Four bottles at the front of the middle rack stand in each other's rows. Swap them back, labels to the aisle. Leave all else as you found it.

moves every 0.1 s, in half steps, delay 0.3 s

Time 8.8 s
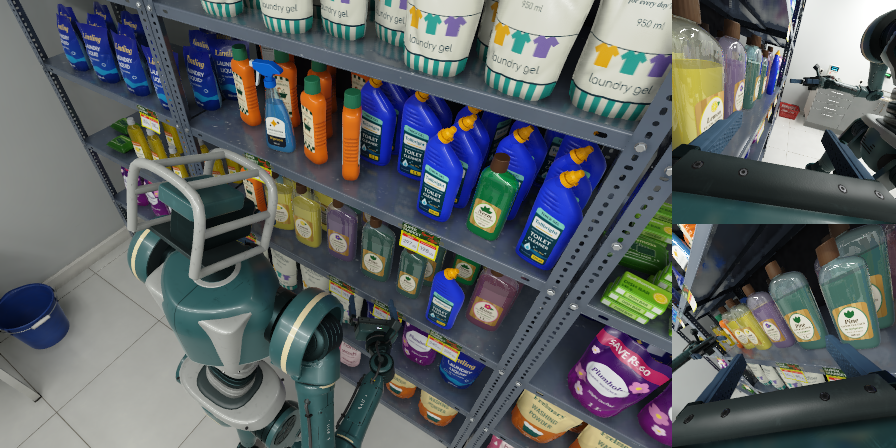C545 R526750427492507599596527505110e493742306 L439749494587507451451497413110e356744455

hold
B500499500
B499497500
B497493500
B496489499
B495485499
B494482499
B493479499
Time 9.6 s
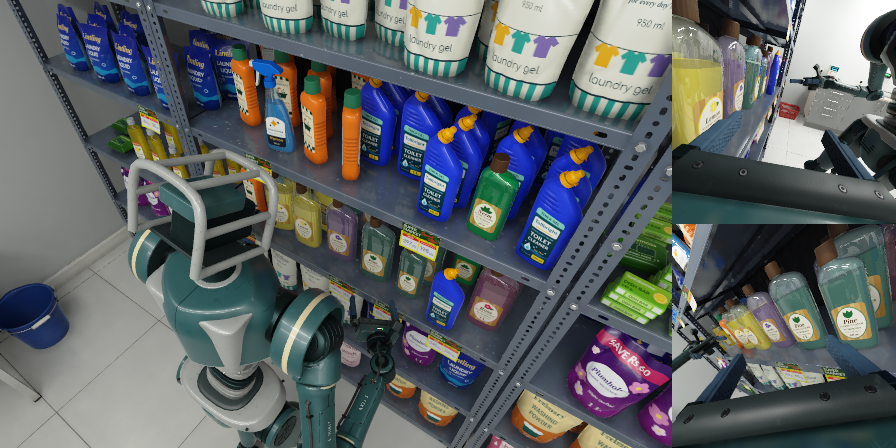C545 R527750426492508599596527505110e494742304 L441749493587507451451497413110e357744452

B492477498
B491474498
B490471498
B489468498
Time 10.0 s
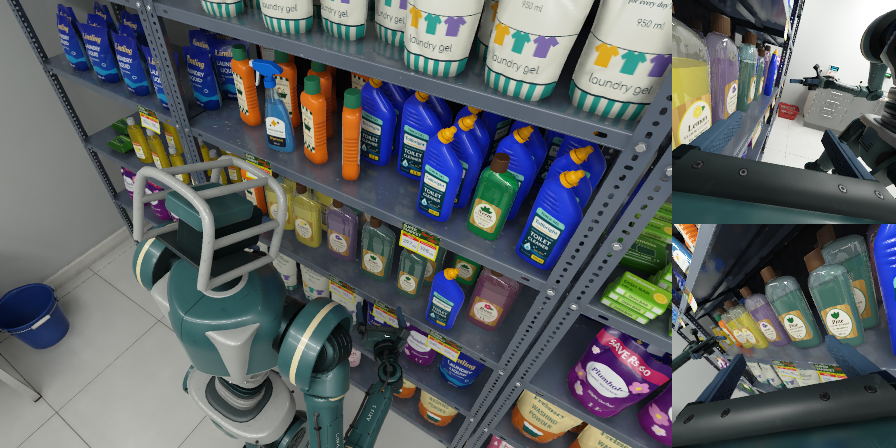C545 R533750419493508599596527505110e500742297 L446749486587507451451497413110e363744446

B488466497
B487464497
B487463498
B487462498
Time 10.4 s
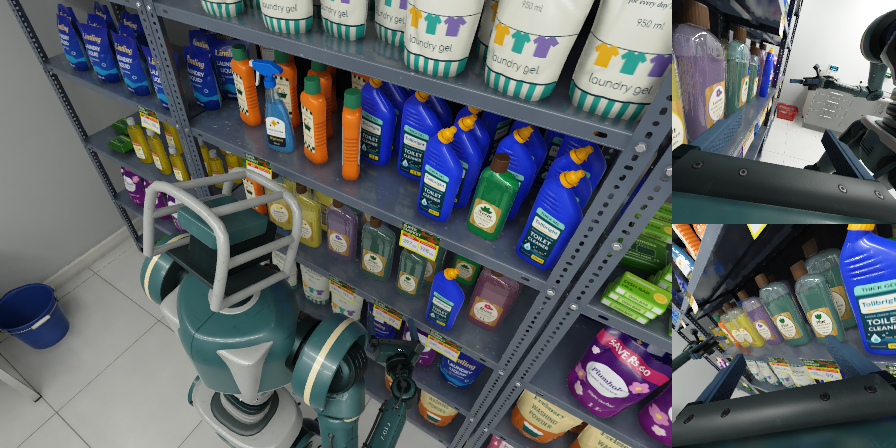C545 R542750408493508599596527505110e508742286 L455749476586507450450497413110e372744436

B486460497
B485459497
B485459497
B486459497
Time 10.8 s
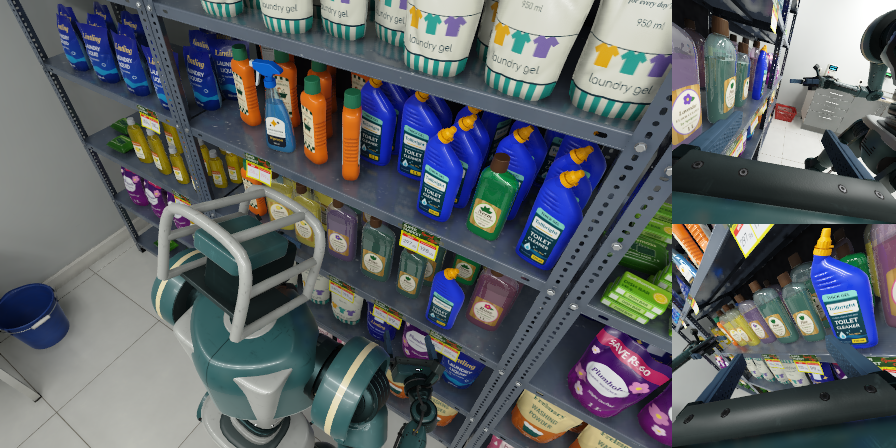C545 R552750395494508600596527504110e518742272 L466749463586507449449497414110e383744423

B486459497
B486460498
B487461498
B487463498
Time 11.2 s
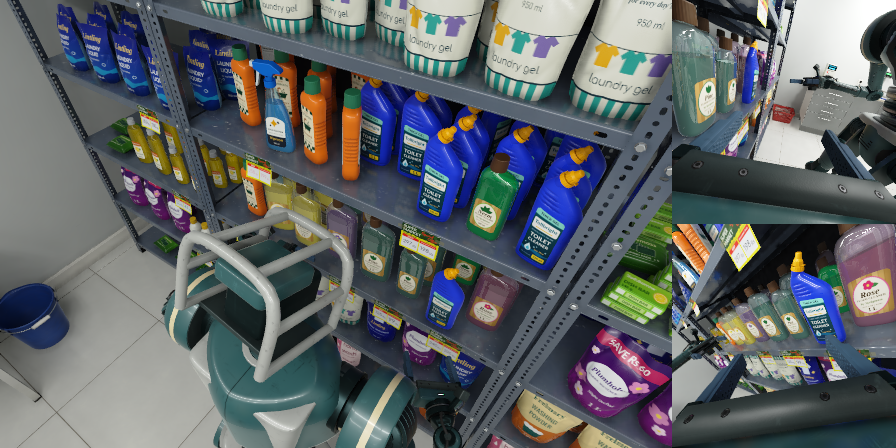C545 R564750379495508600596527503110e528742258 L478749448585507449449497414110e395744409

B487464497
B488466497
B489468498
B490470498
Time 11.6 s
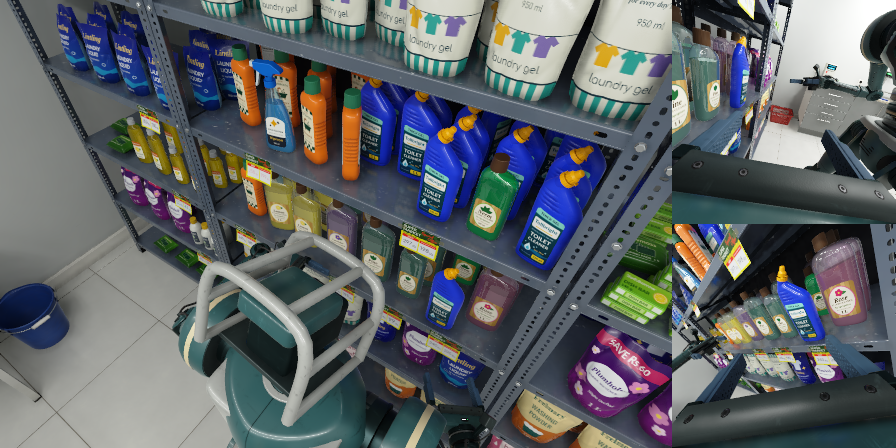C545 R574750365495508600596527502110e538742244 L490749435585507448448497415110e406744397

B491473498
B491476498
B492479499
B494481499
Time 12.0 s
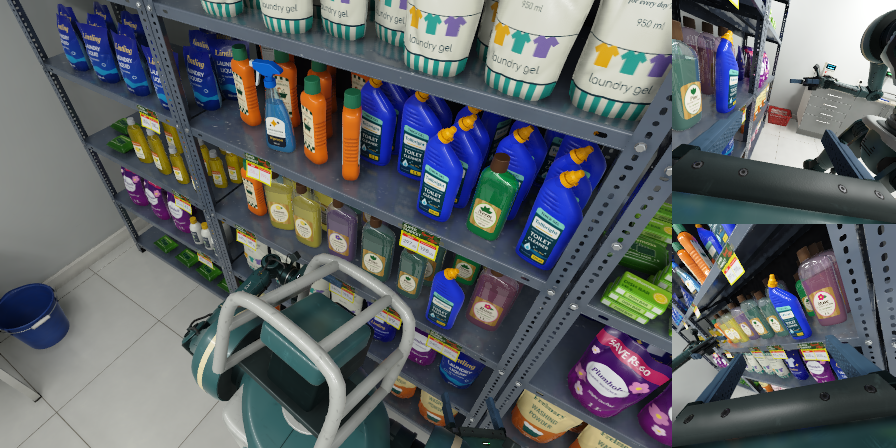C545 R583750353496508600596527502110e545742233 L499749424585507447447497415110e414744387

B495485499
B496488499
B497492500
hold
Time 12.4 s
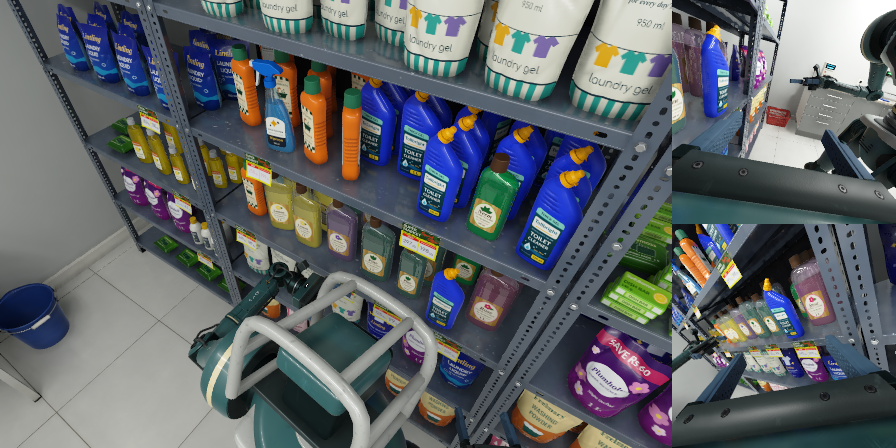C545 R589750346496507600596527501110e550742226 L505749416585507447447497415110e420744380

hold
hold
hold
hold
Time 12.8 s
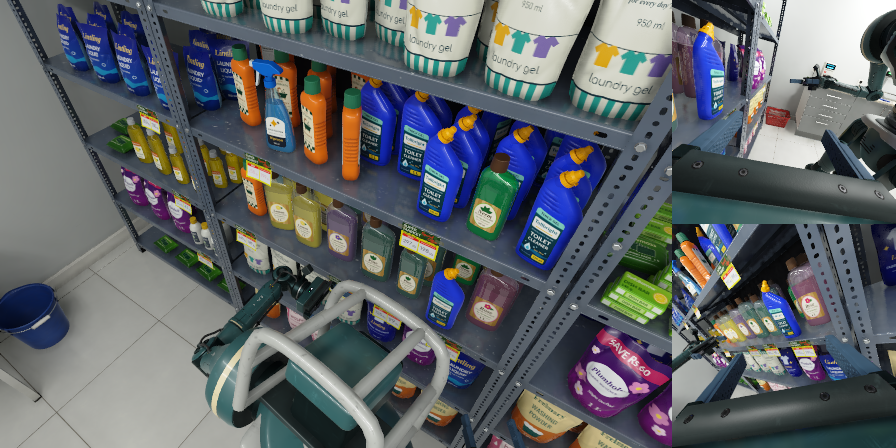C545 R590750343497507600596527501110e551742224 L507749414585507447447497415110e421744378

R502488502504504504490 L505478494494498495464
R502474504509510509500 L509452491489494491500
R501464510517518514500 L514424485482490484500
R504462519520522518500 L518404482476488479500
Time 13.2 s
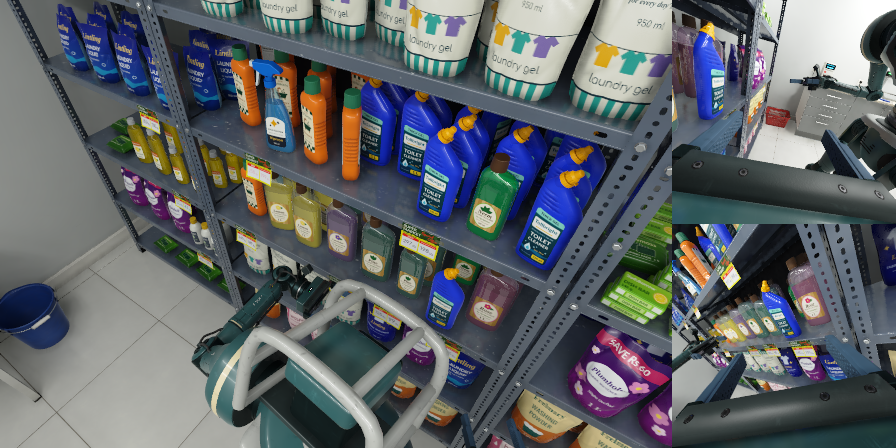C545 R590750343497507600596528501110e551742224 L506749414585507447447497415108e421745378

R505466531522522520500 L520394480472486479500
R506472541522522522500 L522390482472486477500
R505484551520524524500 L522388484472484477500
R503492563517522526500 L522392486474484477500
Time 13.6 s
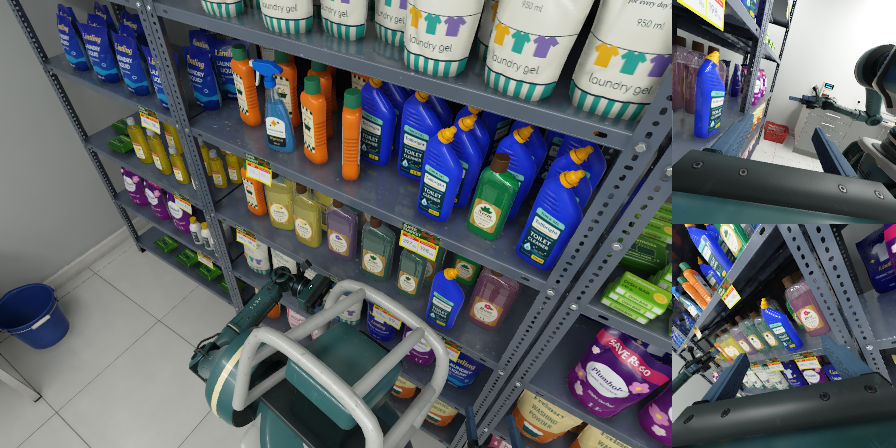C545 R591743346509496599592538493100e543746229 L510732411588490454453491412074e419746373

R502500579517522526500 L524392486474482477500
R498508590517522526500 L525394489474480475500
R489510599513520526500 L527394493476478475500
R481508605508516523500 L526398497478478478500
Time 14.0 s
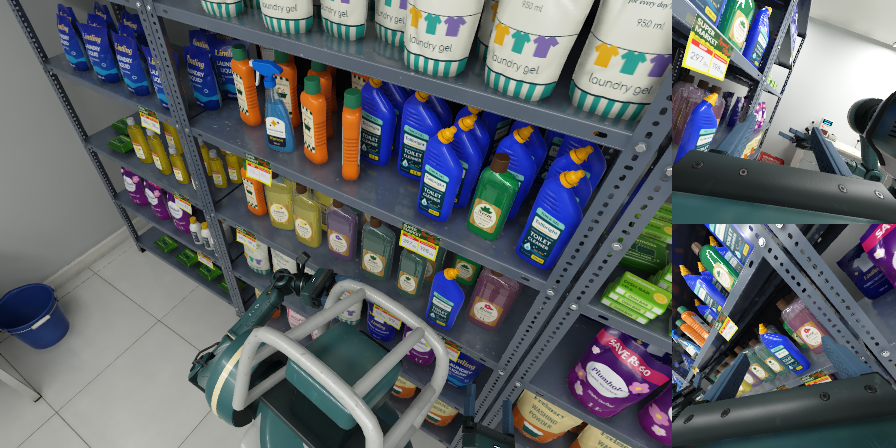C545 R591739358526485595583555486100e539754242 L514709407589469468461480410074e421750368

R475506604502512516500e581530575 L532406499482476478500
R467502603497510510500e577524585 L536414506486472478500
R455488600492506503500e579516593 L537426516490468481500
R448476591484504496500e560506597 L538444522495464487500
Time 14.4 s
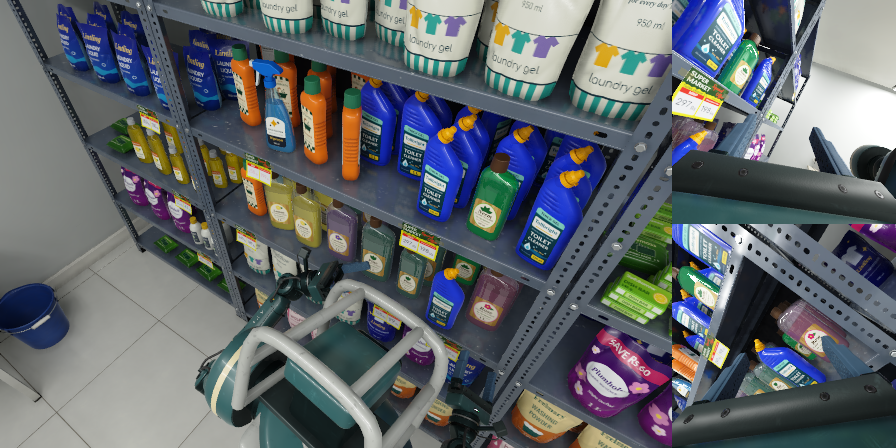C545 R589740380542482589570569481100e545761261 L520688406586451488470471409074e426753367

R443464580481502490500e530500594 L544462525501462492500
R442454568481500486500e519494590 L545476529506462497500
R453458547483500486500e515494568 L545490531510464503500
R467468529487498491500 L545496529511466507500
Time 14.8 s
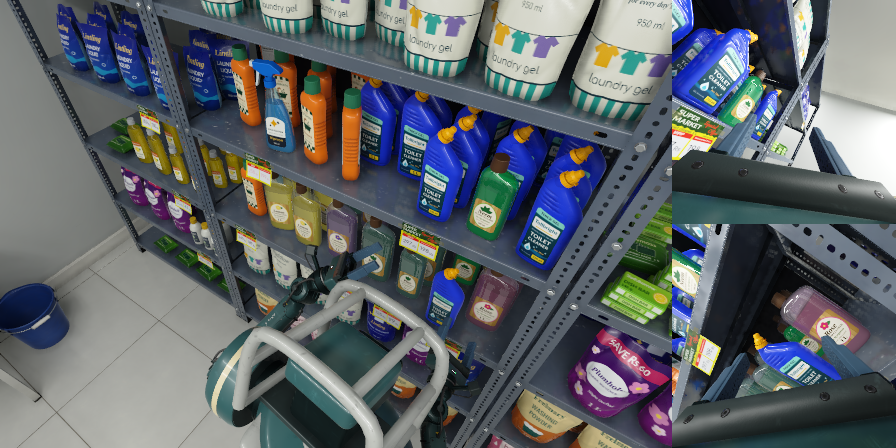C545 R580737400547488588569567473100e556763281 L528674409580441510489468406074e431751376

R483482512492498495500 L546498525511466511500
R494492503 L548496523510466515500
L548492521508466521500
L551486515503468524500
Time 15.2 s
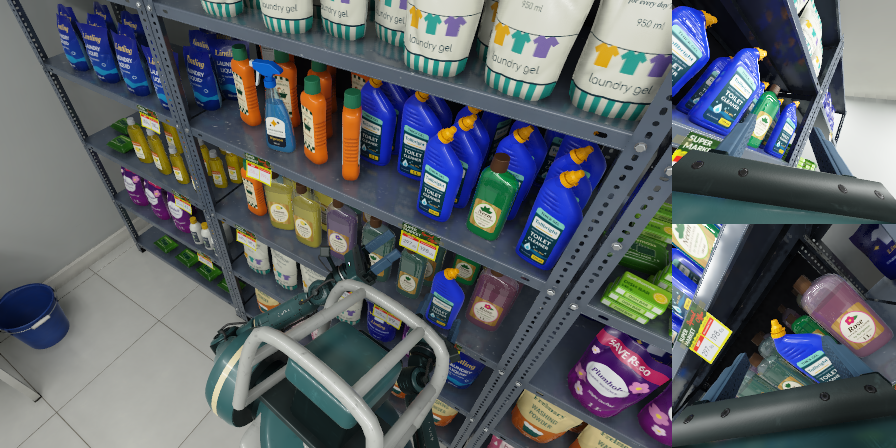C545 R571729409546493589574558466100e558762292 L538671414576440526513475404074e431739393

L551476509501470526500
L552468502499472528500
L551458495495474530500
L549450491491476531500
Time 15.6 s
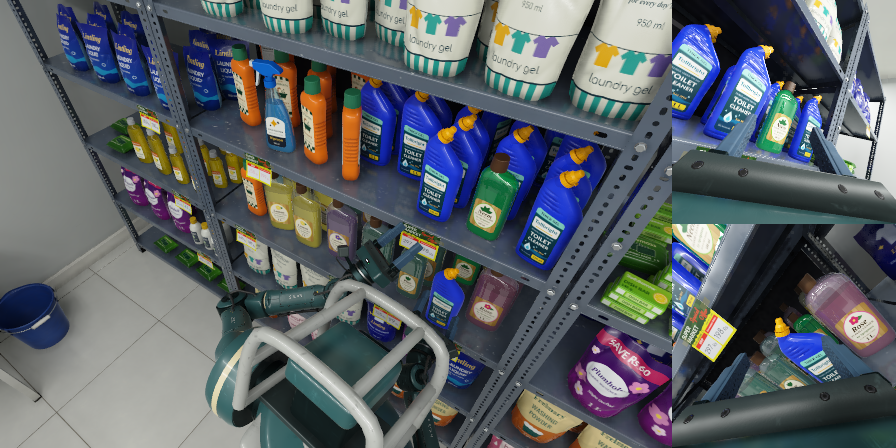C545 R571728409546494589574558466100e558762292 L548668418576449541538484409074e439724408

L548444487489478531500
L546442485489480531500
L544436481487480531500
L540434480483482528500
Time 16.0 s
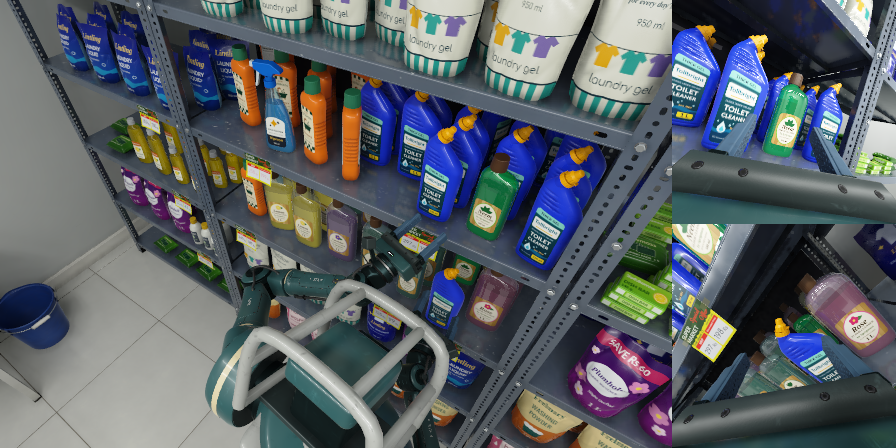C545 R571728409546494589574558466100e558762292 L558659417575467557557490418074e459708417

L537430478483482528500
L533434477483484526500
L526448479486488521500
L518466486490492515500
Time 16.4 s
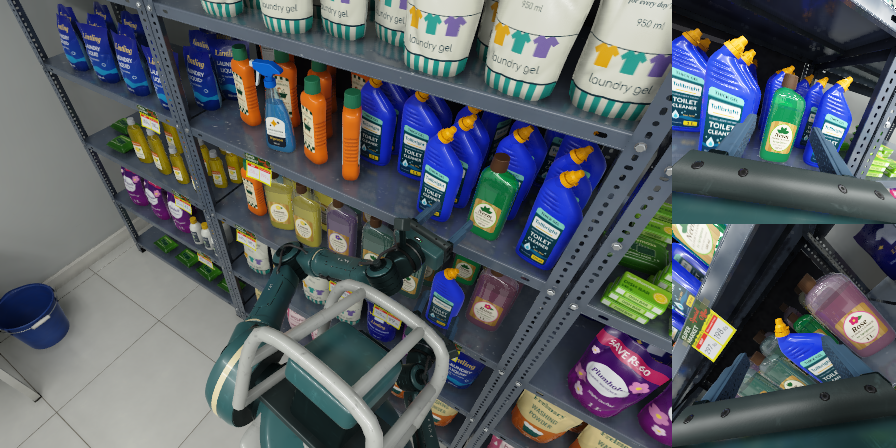C545 R571728409546493589574558466100e558762292 L567645413571489569569496428074e481688416

L509482495
hold
hold
hold
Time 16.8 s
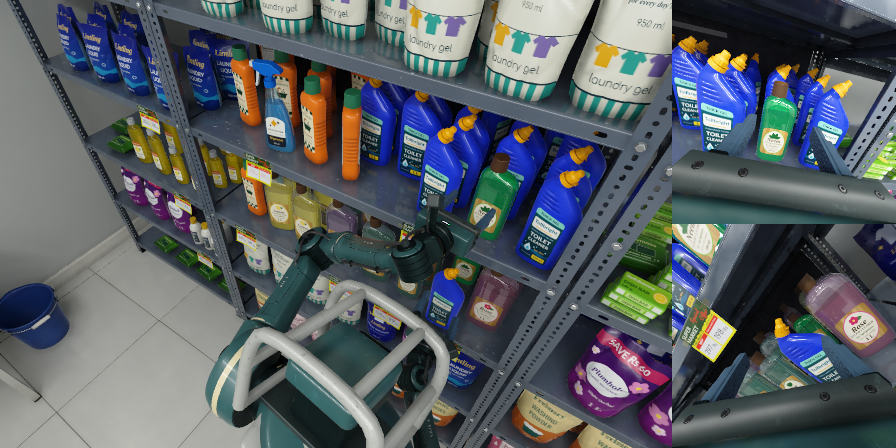C545 R571728409546493589574558466100e558762292 L572636409566505575575500434074e492675411

hold
L500500502
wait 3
L508498517
L518494536500502500500
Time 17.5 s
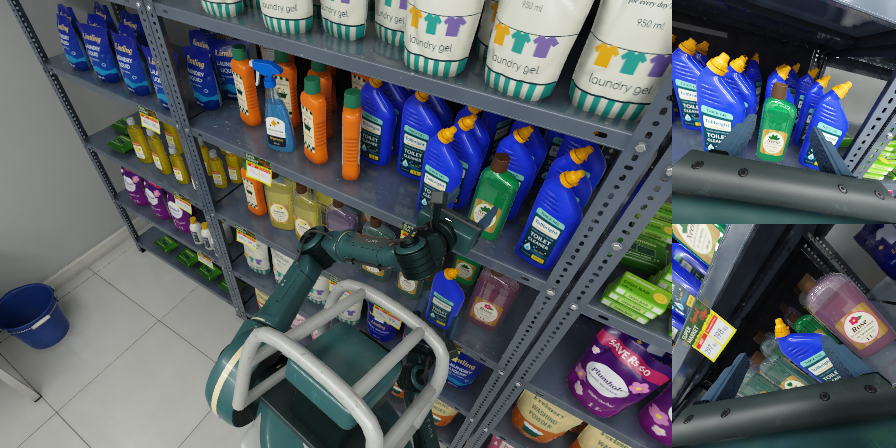C545 R571728409546494589574558466100e558762292 L572635409566505575575500434074e491675411

L530492556
L536488562500504500500
L531490554
L520492538
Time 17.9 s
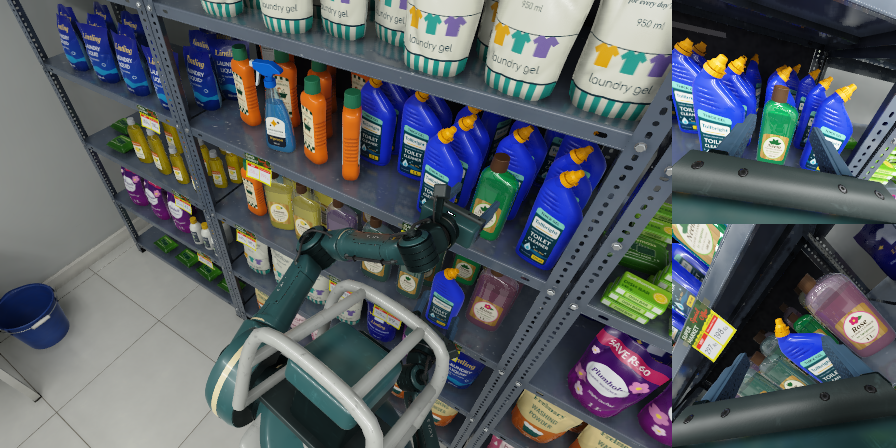C545 R571728409546494589574558466100e558762292 L576634415567505574575500433074e491676412

L510494519500502498500
hold
hold
L500500500
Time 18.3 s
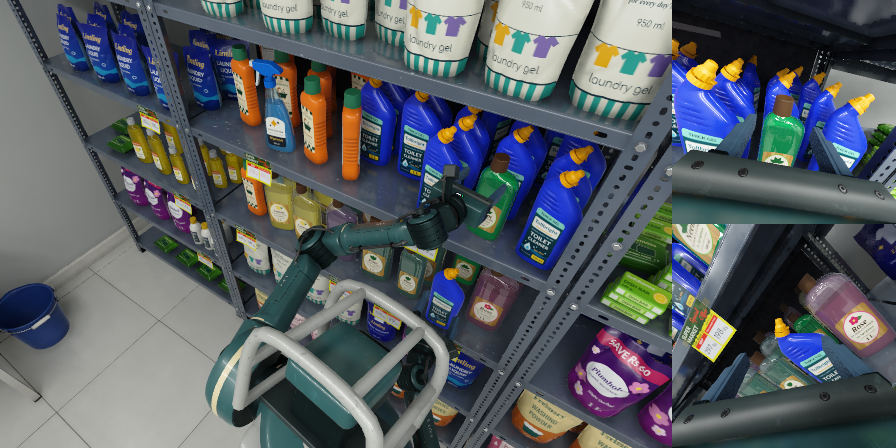C545 R571728409546494589574558466100e558762292 L581632424568505573573500432074e490676412

L502500502
L514502518500502500500
L527502533500504500500
L537502546500504500500
L543500549
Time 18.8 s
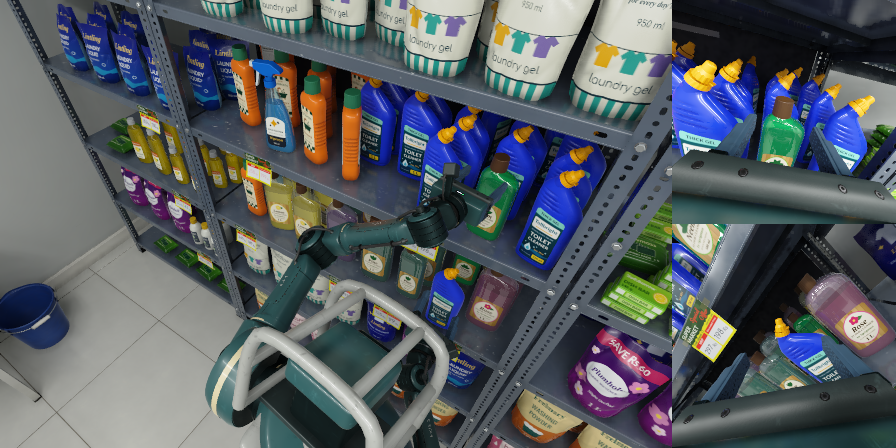C545 R571728409546494589574558466100e558762292 L581632424568505573573500432074e491676412

L547500549500502500500
L547500549
L542500545
L532500536
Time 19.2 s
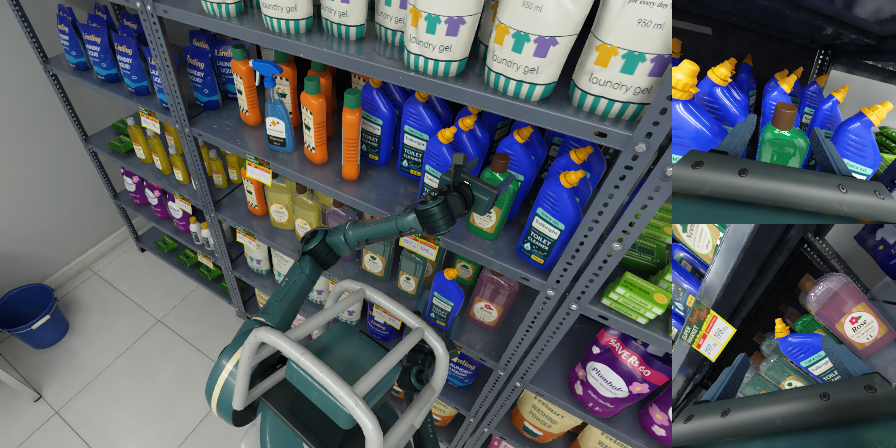C545 R571728409546494589574558466100e558762292 L589633434570505572572500430074e494675410

L518500518
hold
L500498500
L500500500500500500460
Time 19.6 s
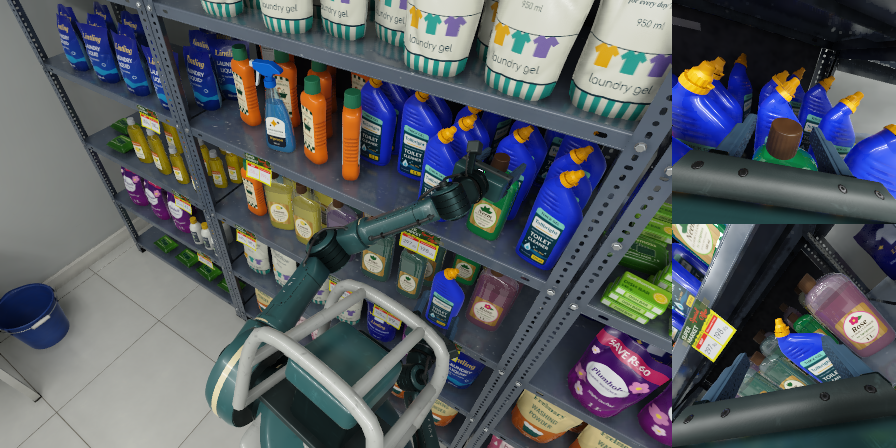C545 R571728409546494589574558466100e558762292 L597633442570505571571500430074e498674408

L500500500500500500460
L500500500500500500460
L500500500500500500460
L500500500500500500460
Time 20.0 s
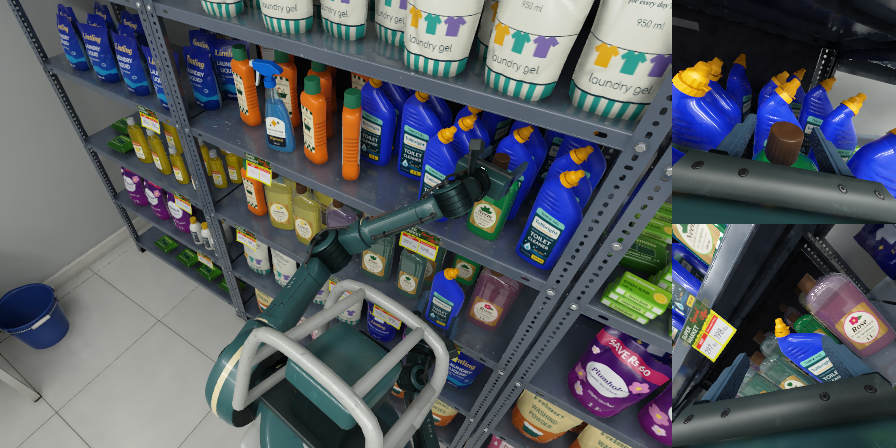C545 R571728409546494589574558466100e558762292 L597633442570505571571500430067e498674407

L500500500500500500460
L500500500500500500464
hold
hold
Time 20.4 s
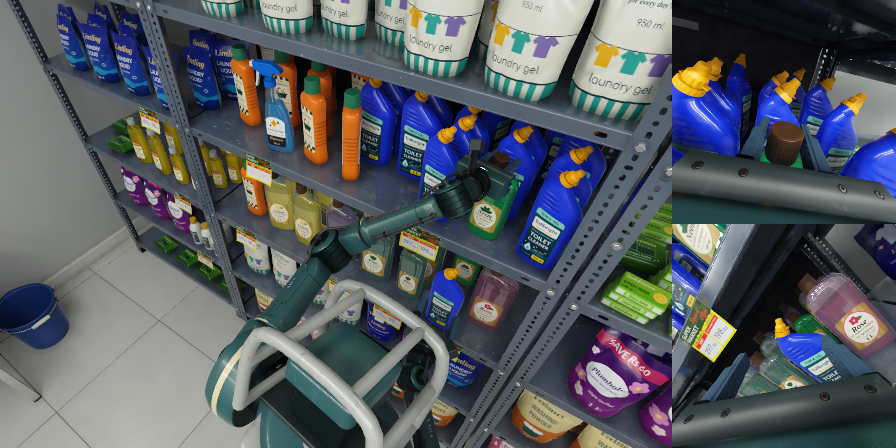C545 R571728409546494589574558466100e558762292 L597633442570505571571500430036e498674407

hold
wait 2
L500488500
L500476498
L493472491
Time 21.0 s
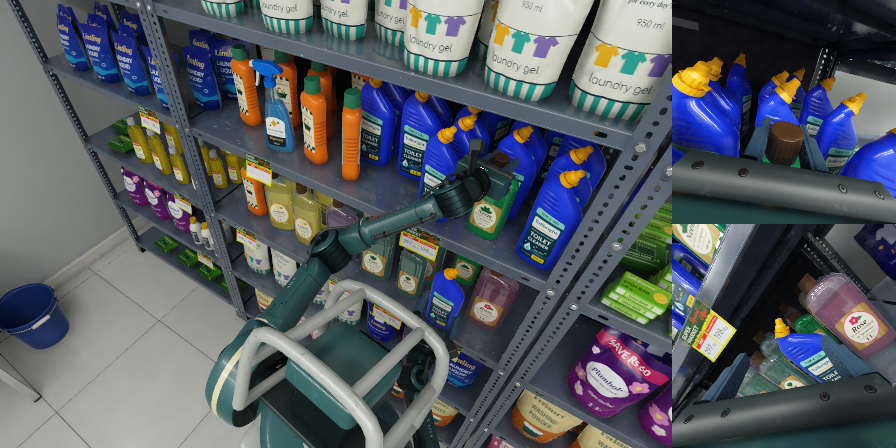C545 R571728409546494589574558466100e558762292 L597633442570505571571500430035e498674407

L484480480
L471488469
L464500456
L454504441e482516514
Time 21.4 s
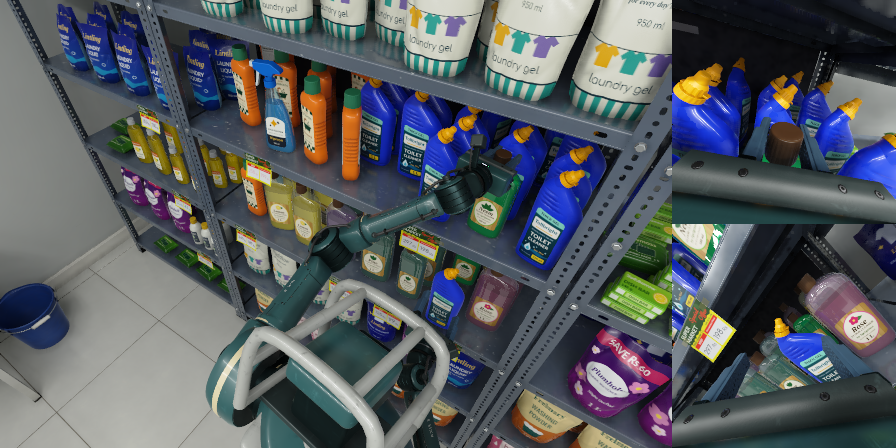C545 R571728409546494589574558466100e558762292 L596629441570505571571500430037e497671407

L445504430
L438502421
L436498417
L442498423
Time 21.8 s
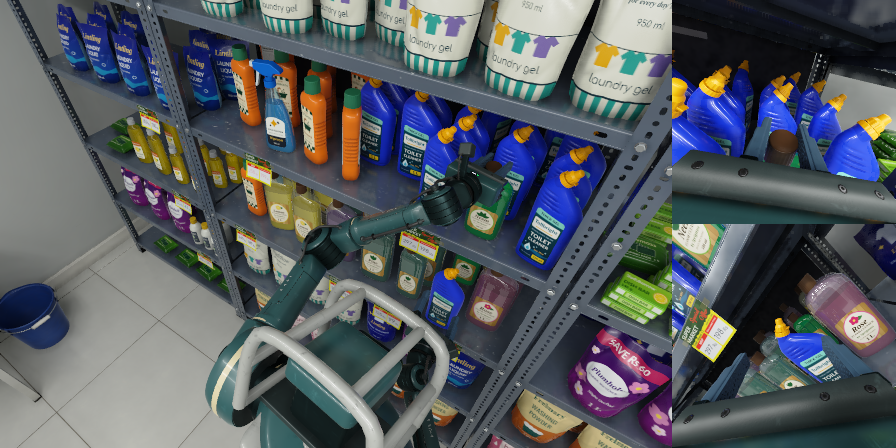C545 R571728409546494589574558466100e558762291 L587629429570505571571500430034e493674410

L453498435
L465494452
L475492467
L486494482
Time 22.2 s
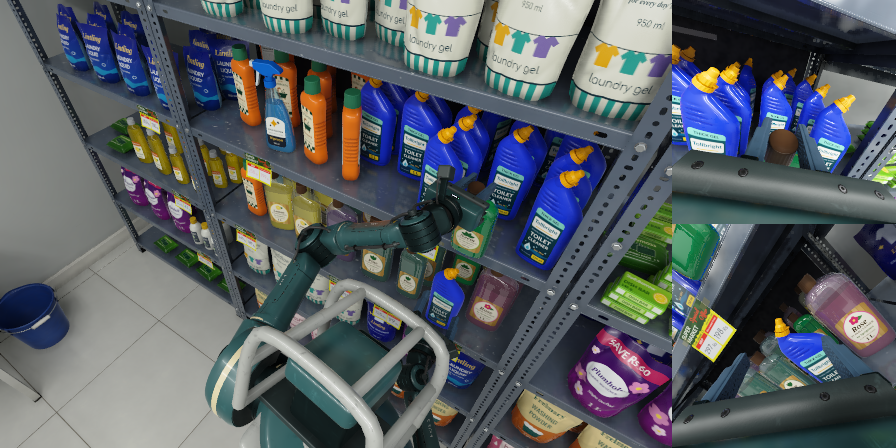C545 R571728409546494589574558466100e558762291 L575630414570506571571500430033e490673412

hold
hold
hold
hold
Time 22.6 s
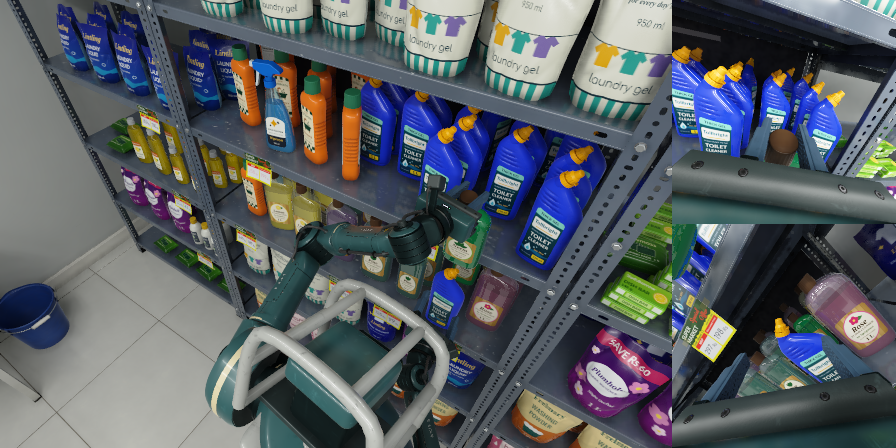C545 R571728409546494589574558466100e558762291 L571629410570506571571500430033e490672412

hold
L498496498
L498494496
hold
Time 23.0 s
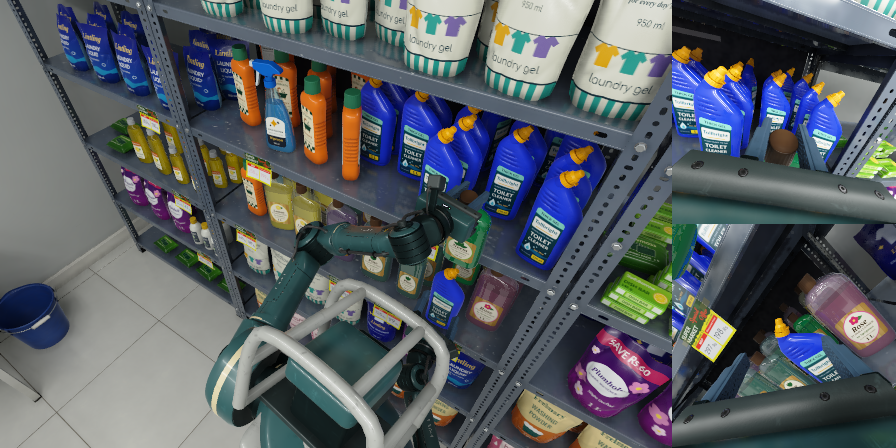C545 R571728409546494589574558466100e558762291 L571629410570506571571500430033e490672412

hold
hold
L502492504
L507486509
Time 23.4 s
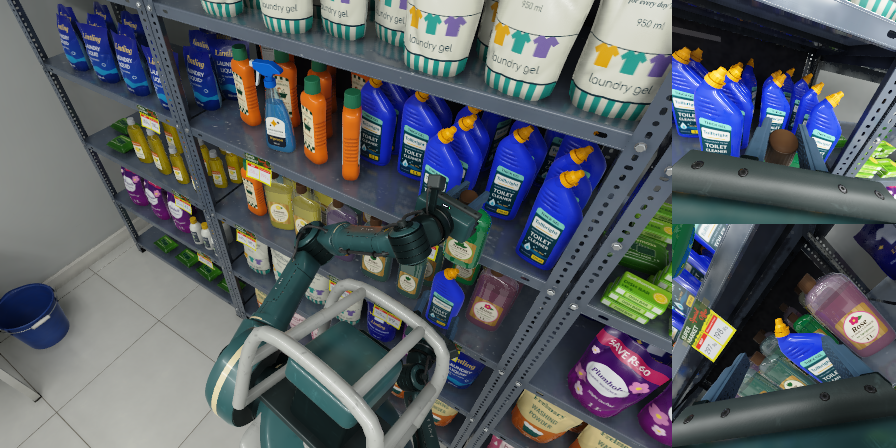C545 R571728409546494589574558466100e558762291 L571629409570506571571500430033e490672411

L512484515
L520484524
L526488535
L534492542500500500500
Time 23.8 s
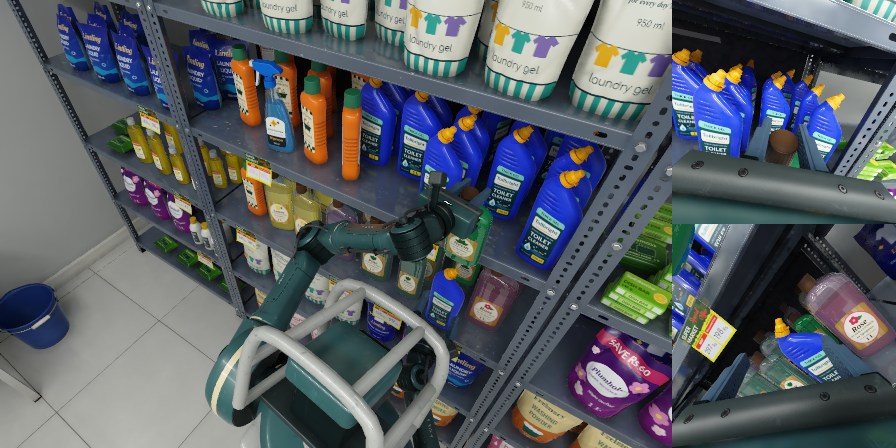C545 R571728409546494589574558466100e558762291 L573627411570506571571500430033e490671411

L537498546498500504500
L539498548495500506500
L535500546493500507500
L534502544491500507500
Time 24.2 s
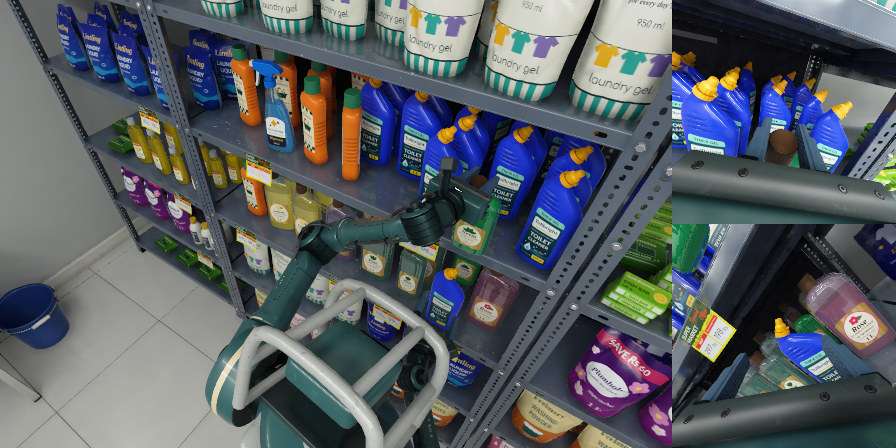C545 R571728409546494589574558466100e558762291 L580626420570507571571500430033e492670410

L530502537489500509500
L527502533489500509500
L521502526491500507500
L516504522493500507500
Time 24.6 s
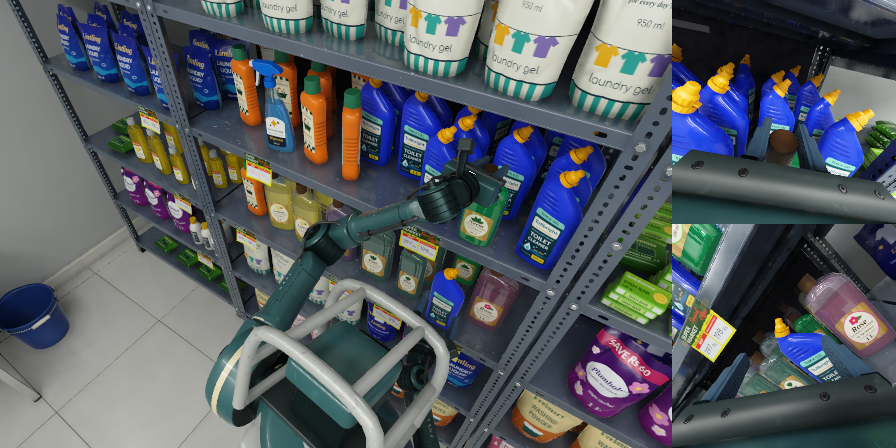C545 R571728409546494589574558466100e558762291 L587627429569517571572500430033e495667407

hold
L502498502
hold
hold
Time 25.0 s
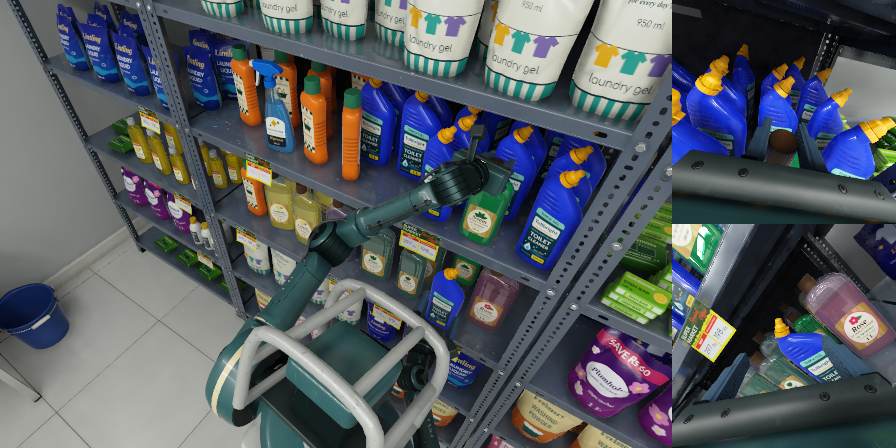C545 R571728409546494589574558466100e558762291 L591627434568524570572500430033e498665405

hold
hold
L498500500
hold
